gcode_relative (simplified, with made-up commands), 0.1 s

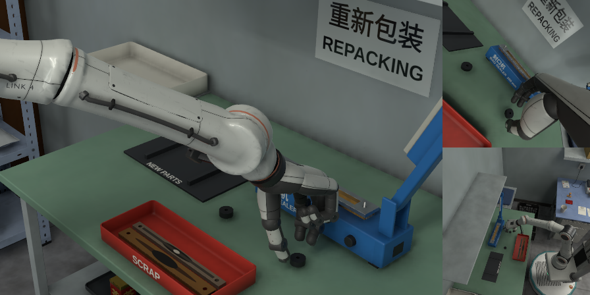R 569 -315 50, 1 -15 -99, 100 -9 2, 44, tips 21 34 177, 33 99 178, 9 100 178, -14 57 94, -30 56 85. Base. Camera -336 -787 791, 72 50 -48, 57 -82 0

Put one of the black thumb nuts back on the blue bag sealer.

G91 G1 X0.4 Y-1.1 Z-3.8
M100 (thumb) -0.1 1.1 0.0
